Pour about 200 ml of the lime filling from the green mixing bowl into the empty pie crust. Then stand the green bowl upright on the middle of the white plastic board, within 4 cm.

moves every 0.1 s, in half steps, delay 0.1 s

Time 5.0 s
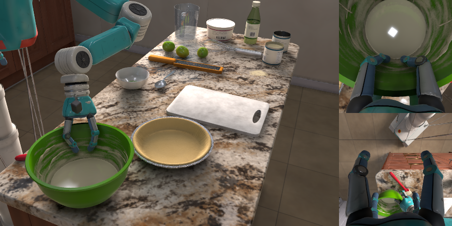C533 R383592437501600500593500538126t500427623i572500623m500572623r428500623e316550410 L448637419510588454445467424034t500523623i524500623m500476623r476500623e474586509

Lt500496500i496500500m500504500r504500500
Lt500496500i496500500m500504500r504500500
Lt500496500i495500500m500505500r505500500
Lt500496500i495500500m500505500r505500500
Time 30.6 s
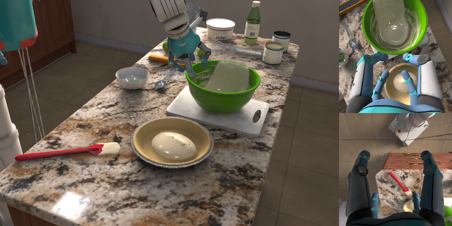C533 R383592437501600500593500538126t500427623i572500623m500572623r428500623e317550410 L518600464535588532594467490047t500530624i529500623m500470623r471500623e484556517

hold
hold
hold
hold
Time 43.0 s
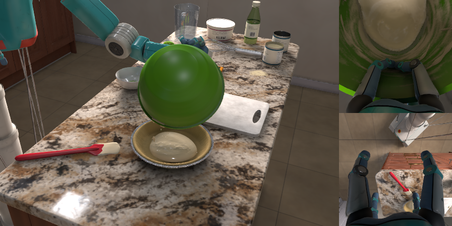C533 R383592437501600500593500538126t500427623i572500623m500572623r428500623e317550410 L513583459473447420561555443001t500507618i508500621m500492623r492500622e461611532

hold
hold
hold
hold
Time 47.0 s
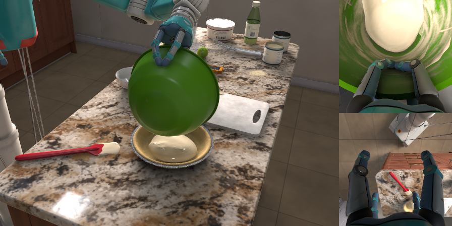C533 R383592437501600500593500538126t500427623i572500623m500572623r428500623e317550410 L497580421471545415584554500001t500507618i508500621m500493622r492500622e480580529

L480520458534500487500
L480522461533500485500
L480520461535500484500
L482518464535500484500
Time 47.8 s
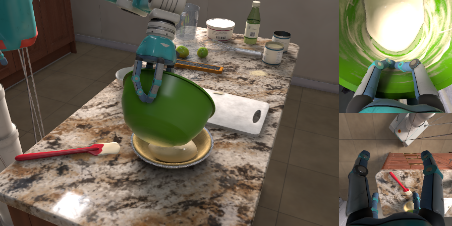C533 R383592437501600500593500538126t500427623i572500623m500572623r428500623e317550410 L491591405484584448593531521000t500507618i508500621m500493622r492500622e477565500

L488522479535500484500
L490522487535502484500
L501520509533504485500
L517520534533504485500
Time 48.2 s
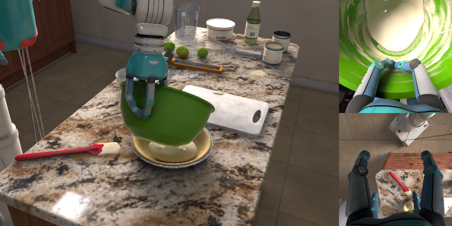C533 R383592437501600500593500538126t500427623i572500623m500572623r428500623e317550410 L489598401495597474596512527000t500506618i508500621m500493622r492500622e467558483

L533522562535504484500
L542522577533506485500
L546522584529508486500
L548522588527508487500
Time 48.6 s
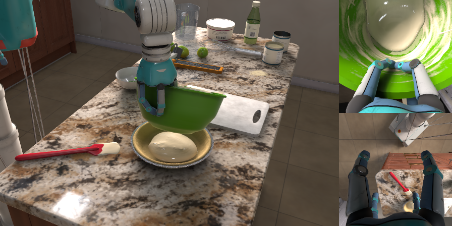C533 R383592437501600500593500538126t500427623i572500623m500572623r428500623e317550410 L498605415506600498597495524000t500506617i508500621m500493622r492500622e466557481

L548522588525508488500
L546522587522508490500
L545524585521508488500
L547524586521508488500
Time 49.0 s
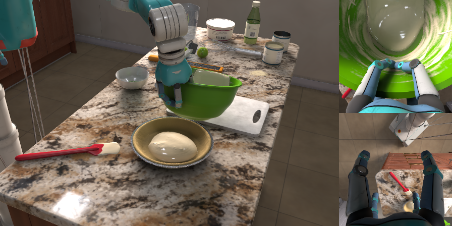C533 R383592437501600500593500538126t500427623i572500623m500572623r428500623e317550410 L509611434514598515597483516000t500506617i508500621m500493622r492500622e473560492

L547526586521506488500
L546530584519506489500e517522550
L545534582519506489500e514520548
L544538581517506490500
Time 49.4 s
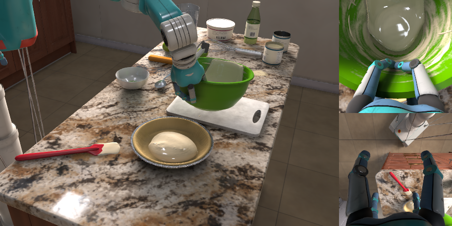C533 R383592437501600500593500538126t500427623i572500623m500572623r428500623e316550410 L518617450522594526596475509000t500506617i508500621m500493622r492500622e479563504

L539540572515506489500
L532544560513506490500
L521538541509504492500
L510532522
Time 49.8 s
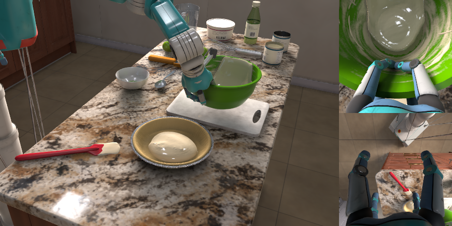C533 R383592437501600500593500538126t500427623i572500623m500572623r428500623e316550410 L528629467530589535595467501000t500506617i508500621m500493622r492500622e481566512

L502524508
L499518503
L498508501
hold
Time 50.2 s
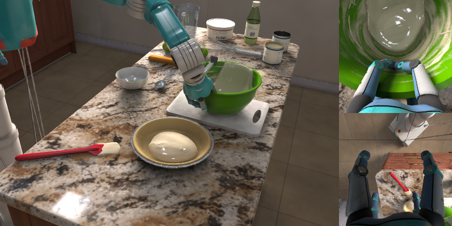C533 R383592437501600500593500538126t500427623i572500623m500572623r428500623e316550410 L529635469531588535594467500000t500506617i508500621m500493622r492500622e481570513

hold
hold
hold
hold
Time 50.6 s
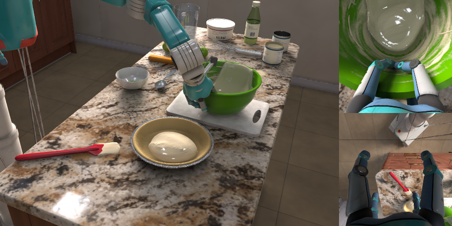C533 R383592437501600500593500538126t500427623i572500623m500572623r428500623e316550410 L529635469531588535594467500000t500506617i508500621m500493622r492500622e481570512

hold
hold
hold
L499498503500500500500t500494496i481500487m500520486r519500487
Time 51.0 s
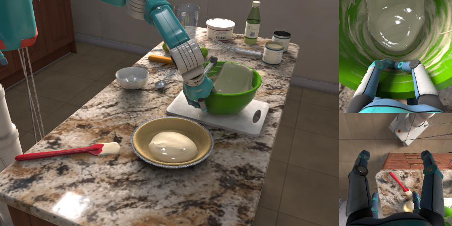C533 R383592437501600500593500538126t500427623i572500623m500572623r428500623e317550410 L529635469531588535594467500000t500506617i508500621m500493622r492500622e481570512

Lt500499499i496500498m500504498r504500498
Lt500501500i501500500m500499500r499500500
Lt500503500i503500500m500498500r498500500
Lt500503500i504500500m500497500r497500500
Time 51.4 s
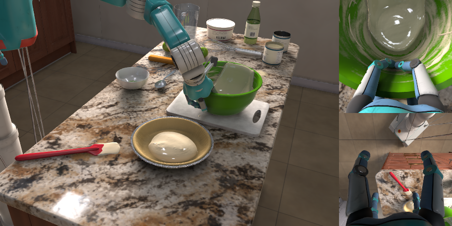C533 R383592437501600500593500538126t500427623i572500623m500572623r428500623e317550410 L529635469531588535594467500003t500508618i509500622m500491623r490500622e481570513

Lt500508502i509500501m500491500r491500500
Lt500522504i520500501m500478499r480500500
Lt500522504i522500500r481500500
Lt500513503i521500500m500486500r487500501
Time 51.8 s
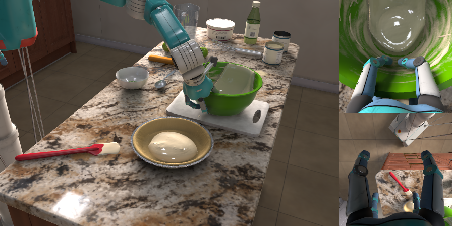C533 R383592437501600500593500538126t500427623i572500623m500572623r428500623e317550410 L529635469531588535594467500019t500516620i517500622m500484623r483500622e480570512

Li507500501m500495501r495500501
L498494501i499500501
L497486499
L495472496
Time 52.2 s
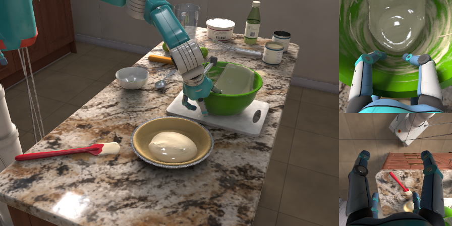C533 R383592437501600500593500538126t500427623i572500623m500572623r428500623e317550410 L529634469531588535594467500046t500530623i532500623m500470623r470500623e481570512

L493458492
L489442488
L484428484
L482418480
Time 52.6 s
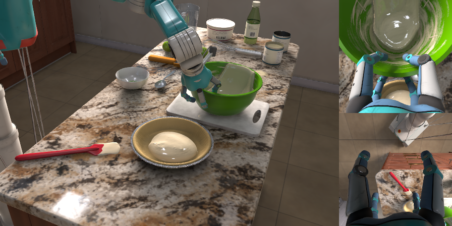C533 R383592437501600500593500538126t500427623i572500623m500572623r428500623e317550410 L527625466531588535594467500046t500529623i530500623m500470623r470500623e481566513

L479416480
L479422480
L482434480
L484448484
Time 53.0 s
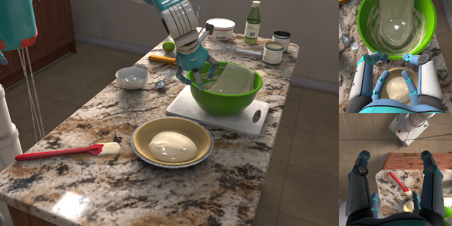C533 R383592437501600500593500538126t500427623i572500623m500572623r428500623e317550410 L523609462531588535594466500046t500529623i530500623m500470623r470500623e482558511

L488466491
L493478495
hold
hold
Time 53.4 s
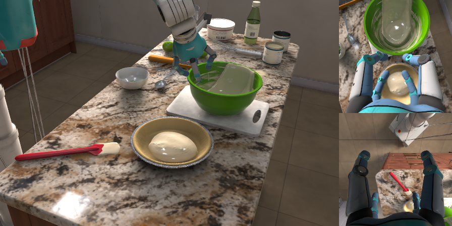C533 R383592437501600500593500538126t500427623i572500623m500572623r428500623e317550410 L521601459531588535594466500046t500529623i530500623m500470623r470500623e482555509

hold
hold
hold
hold
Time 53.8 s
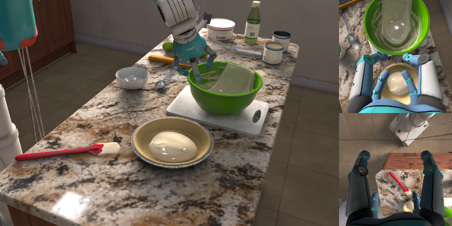C533 R383592437501600500593500538126t500427623i572500623m500572623r428500623e317550410 L521601459531588535594466500046t500529623i530500623m500470623r470500623e482555509

hold
hold
hold
hold
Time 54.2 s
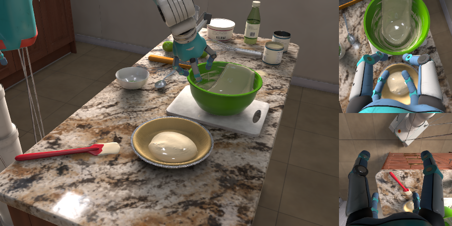C533 R383592437501600500593500538126t500427623i572500623m500572623r428500623e317550410 L521601459531588535594466500046t500529623i530500623m500470623r470500623e482555509

hold
hold
hold
hold
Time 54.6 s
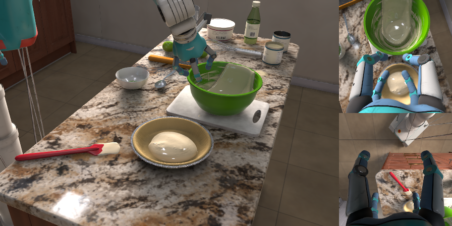C533 R383592437501600500593500538126t500427623i572500623m500572623r428500623e317550410 L521601459531588535594466500046t500529623i530500623m500470623r470500623e482555509

hold
hold
hold
hold
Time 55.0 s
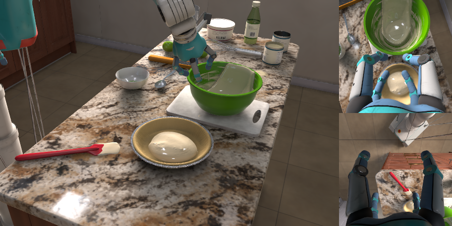C533 R383592437501600500593500538126t500427623i572500623m500572623r428500623e317550410 L521601459531588535594466500046t500529623i530500623m500470623r470500623e482555509

done
